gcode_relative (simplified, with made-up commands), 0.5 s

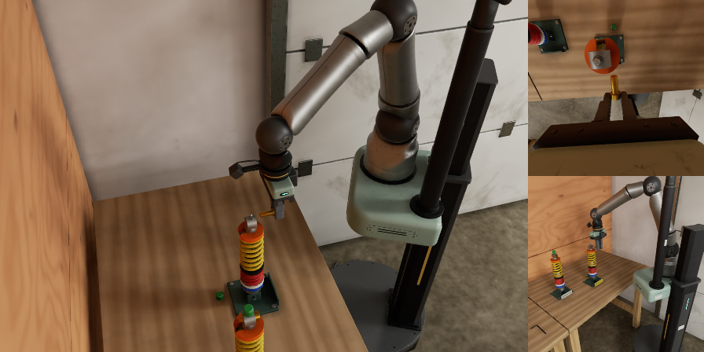R 302 371 293, -4 -3 -100, 48 -88 1, 18. Base. Camera 157 1212 1168, 15 -73 -67, -98 -21 0

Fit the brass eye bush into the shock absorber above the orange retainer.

G91 G1 X-5.5 Y12.9 Z1.4 A0.2 B0.1 C-0.2 S0.0
